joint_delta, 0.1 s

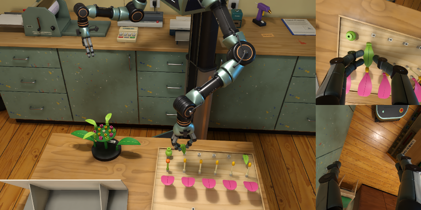R joints 13 16 93 16 -106 -89, 480 -329 244, 0 0 -100, 0 100 0, 126, tips 0 -75 146, 12 74 147, -12 74 147. L joints -18 46 84 49 -71 -25, 299 510 122, -5 -2 -100, -94 34 4, 19, tips 0 19 146, 12 -18 147, -12 -17 147. Torso joints 945. Base. Camera 822 1311 1111, -35 -70 -62, -90 44 0

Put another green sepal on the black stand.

R501500499501500500500 L615421481408414539485t500494498i500507498m500503499 B500500500
